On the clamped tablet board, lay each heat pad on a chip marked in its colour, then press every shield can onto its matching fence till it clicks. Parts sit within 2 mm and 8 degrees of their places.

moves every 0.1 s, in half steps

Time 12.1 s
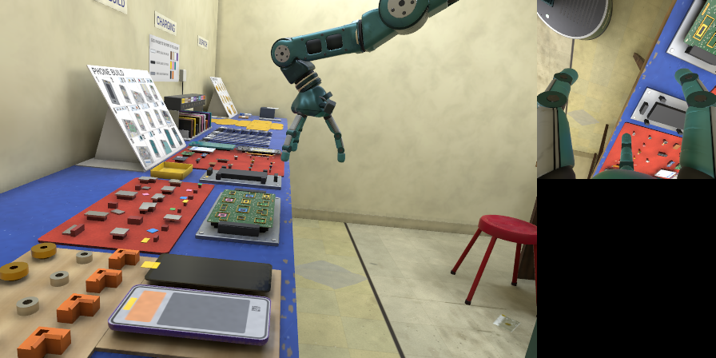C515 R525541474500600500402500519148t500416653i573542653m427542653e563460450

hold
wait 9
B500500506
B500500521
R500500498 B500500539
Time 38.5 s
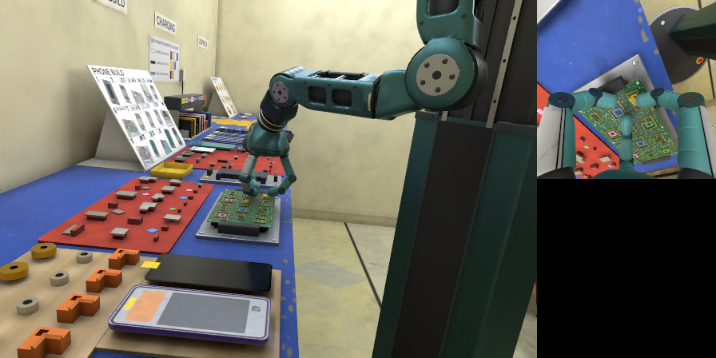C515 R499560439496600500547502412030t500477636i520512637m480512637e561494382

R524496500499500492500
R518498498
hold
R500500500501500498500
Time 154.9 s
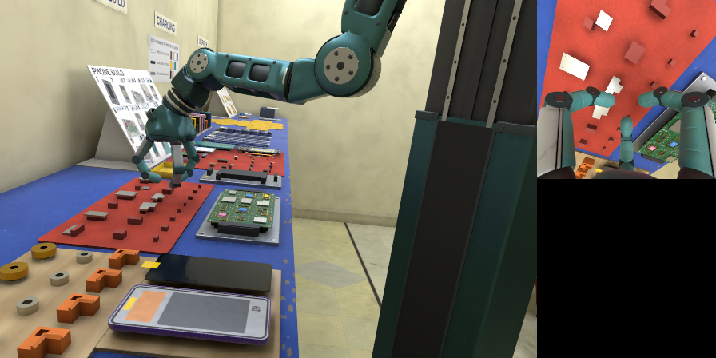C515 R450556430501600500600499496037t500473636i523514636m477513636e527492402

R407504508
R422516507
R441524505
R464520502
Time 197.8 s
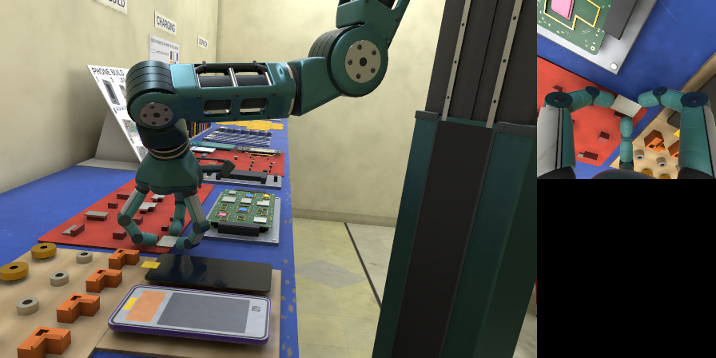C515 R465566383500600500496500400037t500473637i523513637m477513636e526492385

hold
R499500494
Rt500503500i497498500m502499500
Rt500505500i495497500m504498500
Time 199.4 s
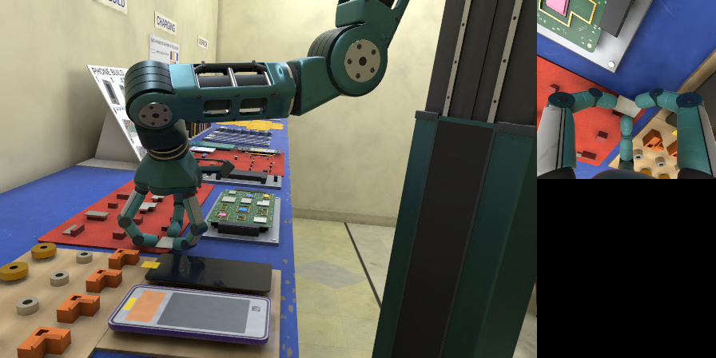C515 R465566382500600500496500400029t500477636i519511637m479512637e525492384

hold
Rm505497497
hold
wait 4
R500494500
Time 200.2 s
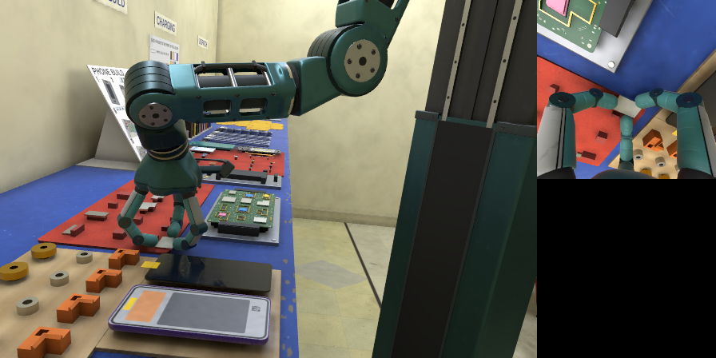C515 R465566382500600500496500400029t500478635i519511637m479512636e525492384

R500486500
R502480501
R502478504
R502486504
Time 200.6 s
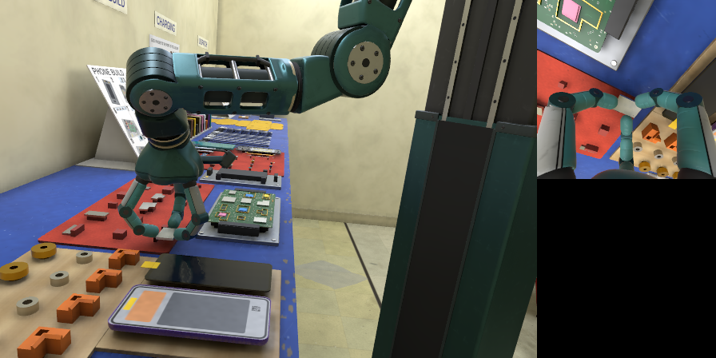C515 R465562383500600500496500400029t500478635i519511637m479512636e526493385

hold
hold
R509484511
R520470527
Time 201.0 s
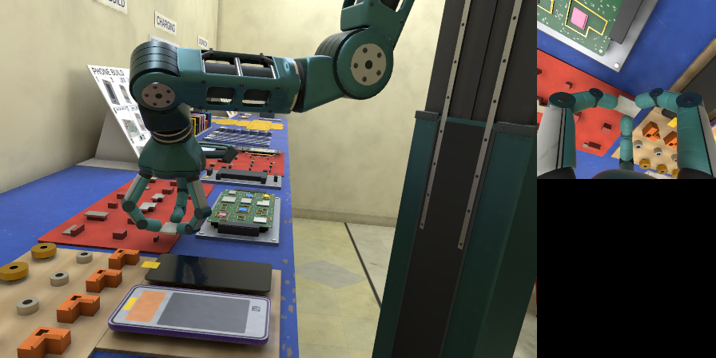C515 R467559384500600500496500400029t500478635i519511637m479512636e528493385

R543472554
R559480576
R570490585
R571498587500498500500
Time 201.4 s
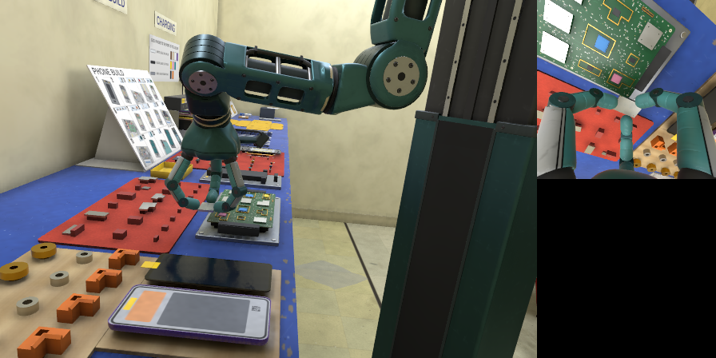C515 R480556401500600500496500400029t500478635i519511637m480512636e542496391

R568506584
R561512577
R543512554
R525510530
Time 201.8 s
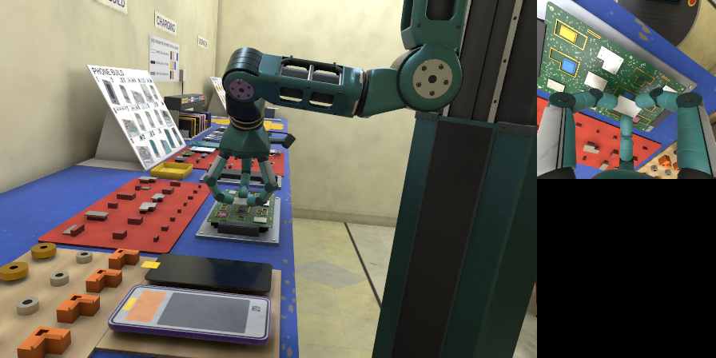C515 R491558415500600499496499400029t500478635i519511637m480512636e556495391

R511504515
hold
hold
R498502499501500498500
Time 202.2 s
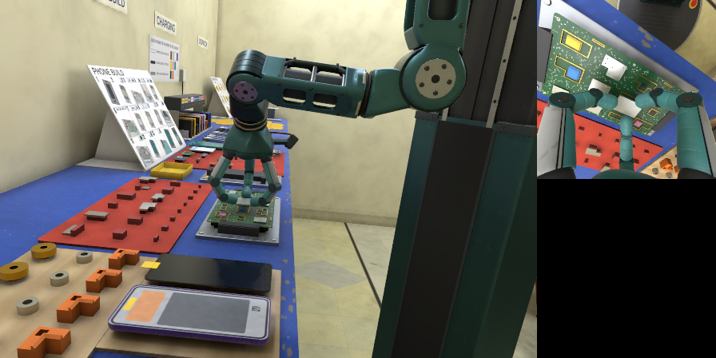C515 R492558416500600500497500400029t500478635i519511637m479512636e557495391

hold
hold
R500506497500502500500
R500514497500504500500
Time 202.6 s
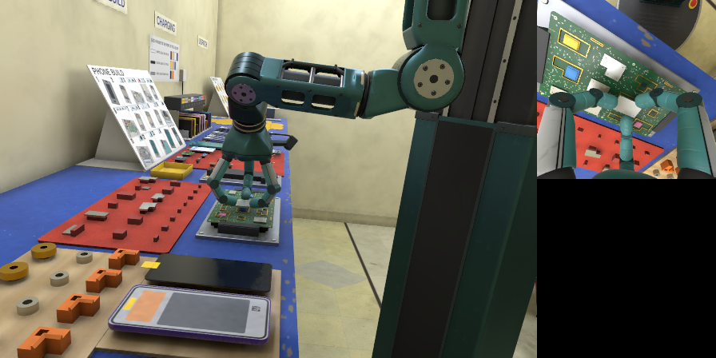C515 R492559416500600500496500400029t500478635i519511637m479512636e556495391

R500514500
R500510500
R500506500
R500504500i496498497m504498498
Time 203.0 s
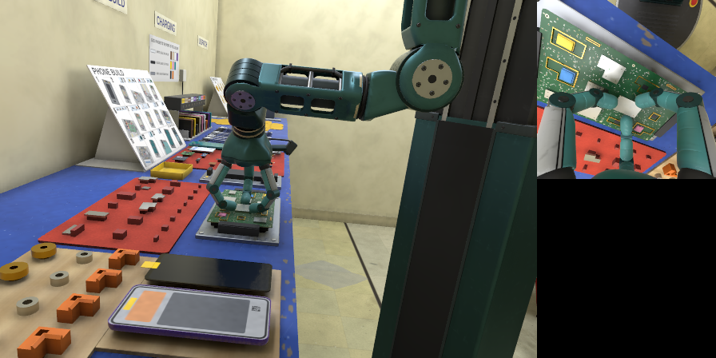C515 R492561416500600500495500400029t500478635i519511637m480512636e556495391

Ri499499499m501499499
R500502500t500499500i501500500m499500500
Rt500498500i501501500m499501500
Rt500497500i502501500m498501500
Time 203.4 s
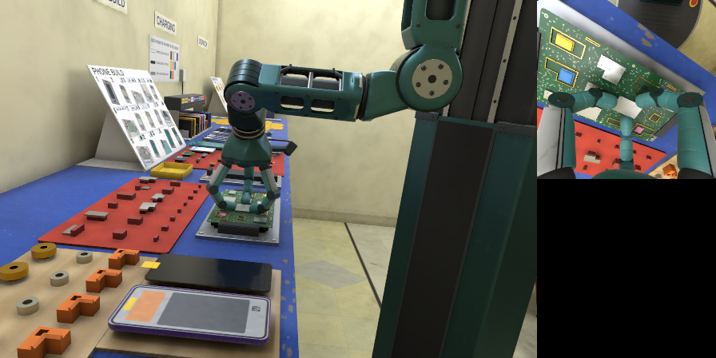C515 R492561416500600500495500400031t500476635i520512637m479512636e556495391

Ri503502500m498501500
Rt500498501
hold
Ri502501500
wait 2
R500494500i502501500
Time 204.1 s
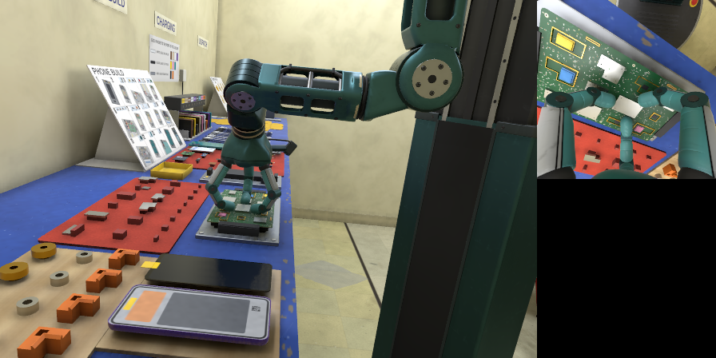C515 R492561416500600500495500400036t500474636i523513636m477513636e556495391

R500488500
R500490500i500500501
Ri499499500
R500498500
Rt500503500i497498499m502499500
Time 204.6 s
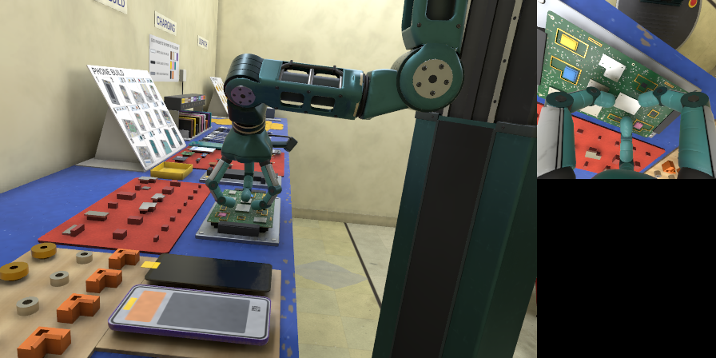C515 R492559416500600500495500400036t500474636i523513637m477513636e556495391

Rt500508500i493496500m507496500
Rt500508500i492495500m508496500
Rt500501499i497498498m503498498
Rt500499500i499499500m501499500
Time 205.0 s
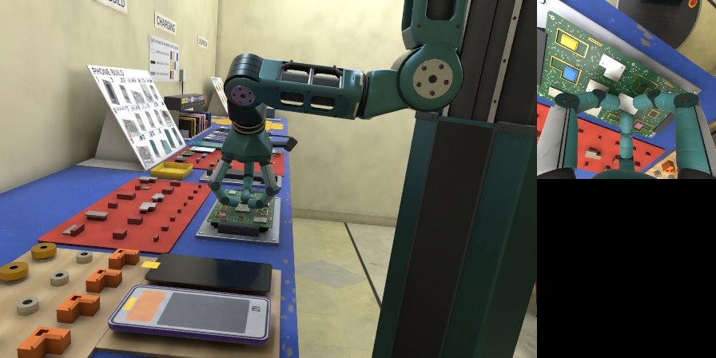C515 R492559416500600500495500400021t500481636i517510636m484509636e556495391

Rt500502500i496498500m504498500
Rt500503501i497498501m503498501
Rt500504500i496498500m504498500
Rt500500499i499499499m501499499
Rt500503498i496497497m504497497
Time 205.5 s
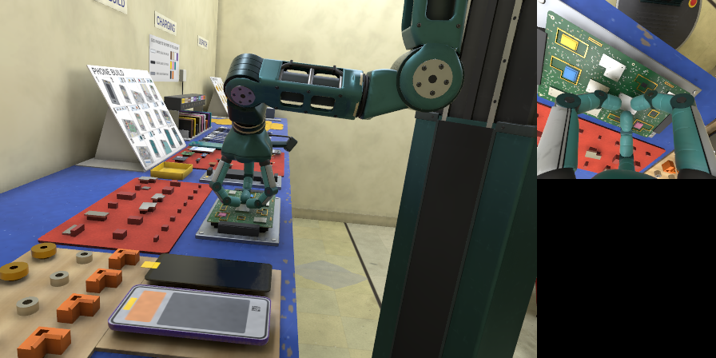C515 R492559416500600500495500400015t500483636i513508636m487508636e556495391

Rt500499500i499500500m501500500
Rt500502500i497498499m503498499
Rt500504498i495497497m505497497
Rt500500501i501500501m499500501
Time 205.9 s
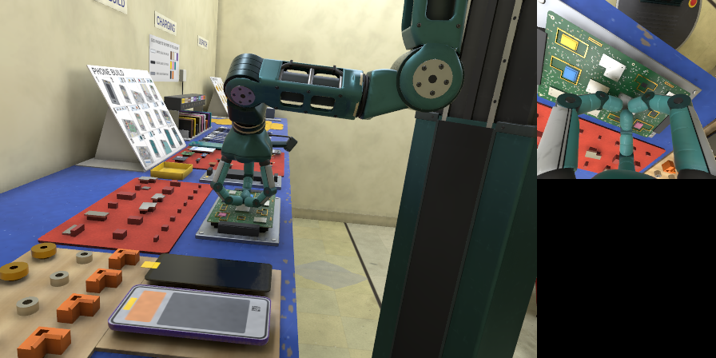C515 R492559416500600500495500400006t500486634i509505634m491505634e556495391

Rt500500501
R500502497t500499502m496502503
hold
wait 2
R498502499
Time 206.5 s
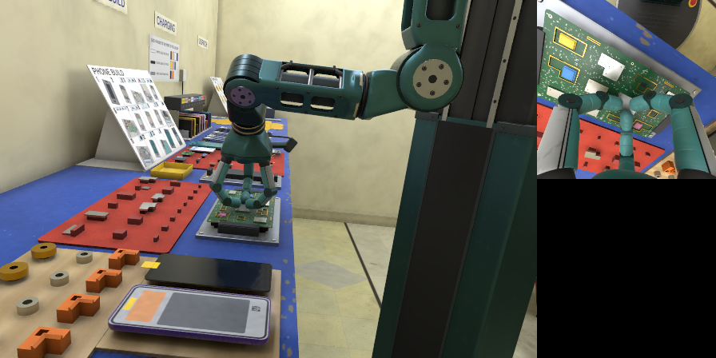C515 R492560416500600500495500400012t500485636i512507636m488507636e556495391

R498506499
R500510500
R500512500
R503516500
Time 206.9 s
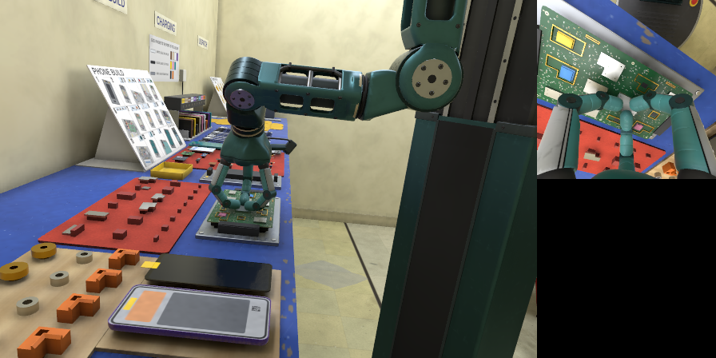C515 R491561416500600500495500400011t500486636i512507635m488507636e556495391

R503520500t500500501
Ri501501502m499501502
R501516498498500499500t500499502i501501502m499501502
Rt500501500i498499499m502499499
Rt500503498i495497497m505497497
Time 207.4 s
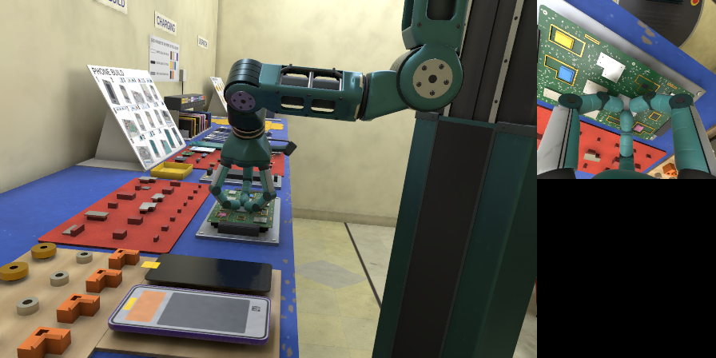C515 R491561416499600500495500400010t500486634i511507634m489507634e556495391

Rt500504498i493496496m507496496
R503502500i495497498m505497498
R504490498i497498500
R501484498t500500501i499499500m502499500
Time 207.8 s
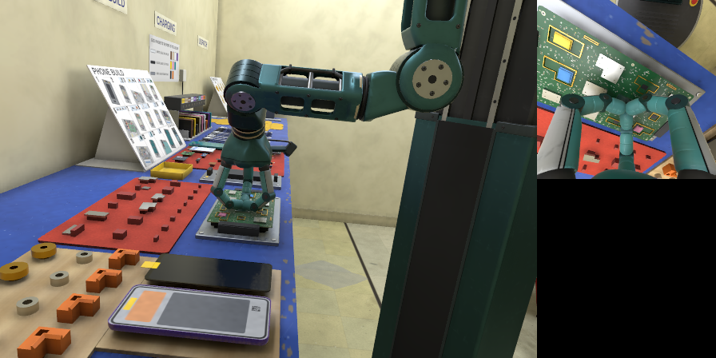C515 R492561416500600500495500400001t500490632i507504632m493504632e556496391

R497482500t500493504i508504504m493504504
R481480506500506500500t500489504i511507504m489506504
R458480515500514500500
R427486527500524500500
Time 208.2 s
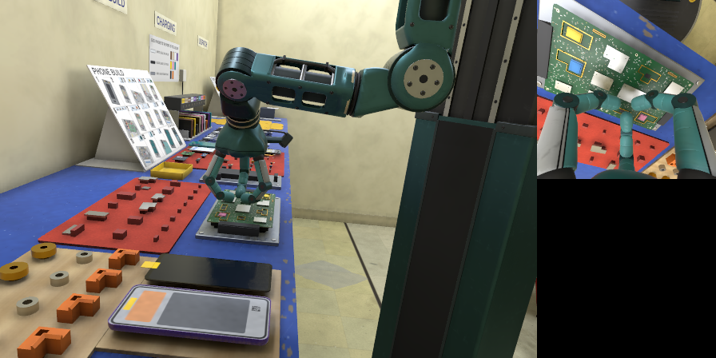C515 R487557417500600500490500401020t500481636i516509636m484509636e551496392

R403494534500532500500
R392496536500534500500
R393498537501534498500
R403502534500532500500
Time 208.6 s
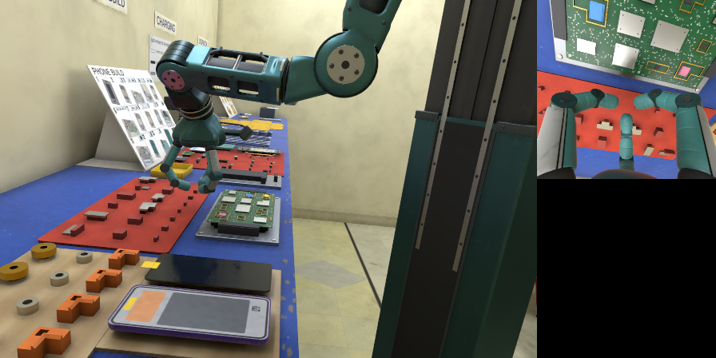C515 R465556425500600500466500406025t500479637i518510636m482510637e524492396

R413508530500530500500
R432516523500522500500
R451522517502516501500
R473520510500510500500
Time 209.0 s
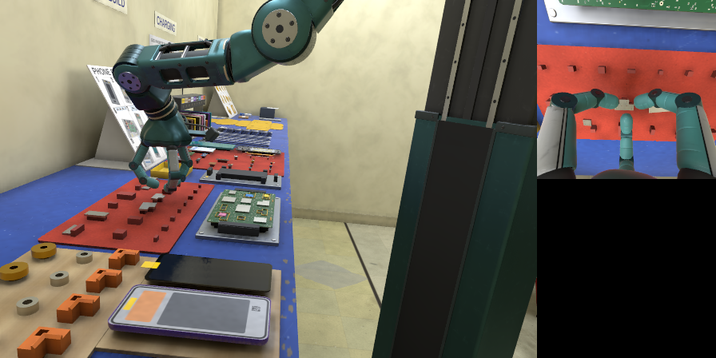C515 R449559430500600500449500414025t500479637i518510636m482510637e502481402

R487510505500504500500
hold
hold
hold
